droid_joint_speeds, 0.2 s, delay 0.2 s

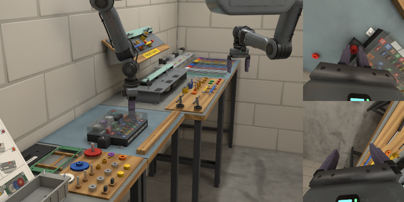R joints 13 0 -4 88 3 -100 2, 503 -218 175, 0 0 -100, 0 100 0, 94. L joints 60 68 -124 99 -28 -19 -161, 256 427 56, 1 0 -100, -100 7 -1, 23. Torso joints 681. Base. Camera -1393 677 610, 94 -20 -29, -21 -98 0

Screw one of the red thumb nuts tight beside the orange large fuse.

[0.00, 0.00, 0.00, 0.00, 0.00, 0.00, 0.00, 0.00, 0.00, 0.00, 0.00, 0.00, 0.00, 0.00, 0.00, 0.59, 0.000, 0.000, 0.000, 0.00]
